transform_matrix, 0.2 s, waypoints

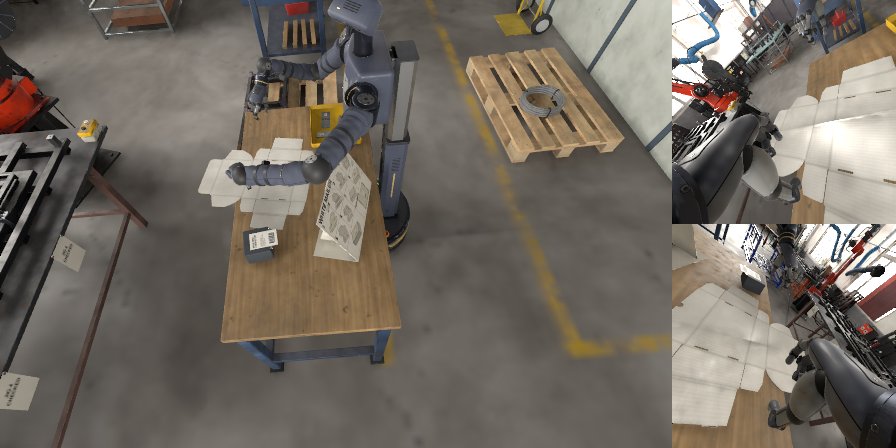R 526 -108 185, 7 15 -99, 44 88 17, 40, tips 15 9 118, 16 84 116, 6 44 74, -10 41 66, -21 39 59. L 580 282 180, 8 -15 -98, -47 86 -17, 41, tips 16 -7 120, 15 -83 116, 6 -44 74, -10 -40 66, -22 -39 60. Base. Camera 185 1219 1280, 2 -53 -85, -100 6 -6
right matrix: -0.897 0.435 0.075 0.526 0.442 0.884 0.154 -0.108 0.001 0.171 -0.985 0.185; gripper: 0.040; thumb: 0.015 0.009 0.118; index: 0.016 0.084 0.116; middle: 0.006 0.044 0.074; ring: -0.010 0.041 0.066; little: -0.021 0.039 0.059
left matrix: -0.877 -0.474 0.081 0.580 -0.481 0.863 -0.152 0.282 0.002 -0.173 -0.985 0.180; gripper: 0.041; thumb: 0.016 -0.007 0.120; index: 0.015 -0.083 0.116; middle: 0.006 -0.044 0.074; ring: -0.010 -0.040 0.066; little: -0.022 -0.039 0.060
base: 0.000 0.000 0.000

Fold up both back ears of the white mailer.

right matrix: -0.885 0.459 0.078 0.537 0.465 0.872 0.151 -0.096 0.002 0.170 -0.985 0.164; gripper: 0.030; thumb: 0.016 0.020 0.114; index: 0.016 0.075 0.115; middle: 0.006 0.044 0.073; ring: -0.010 0.041 0.065; little: -0.021 0.039 0.058
left matrix: -0.859 -0.505 0.085 0.599 -0.512 0.846 -0.150 0.295 0.004 -0.173 -0.985 0.159; gripper: 0.036; thumb: 0.015 -0.012 0.113; index: 0.015 -0.079 0.109; middle: 0.006 -0.043 0.075; little: -0.021 -0.039 0.060
